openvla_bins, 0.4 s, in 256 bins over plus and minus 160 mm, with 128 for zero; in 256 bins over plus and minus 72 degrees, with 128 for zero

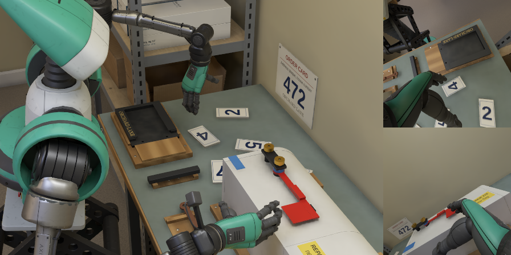R 125 172 1388, 20 -28 94, 98 1 -20, 96, tips 15 -12 123, 21 106 124, 4 106 125, -13 107 122, -28 104 102. L 35 -104 1978, 44 47 77, 68 -73 6, 96, tips 15 12 123, 21 -106 124, 4 -106 125, -13 -107 122, -28 -104 102. Base. Camera 1157, -1 -84 -55

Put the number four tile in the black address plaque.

128 128 128 128 128 128 255 128 128 128 128 128 128 128 128 128 128 128 128 128 128 128 123 130 134 122 133 133 255 128 128 128 128 128 128 128 128 128 128 128 128 128 128 128 128 128 128
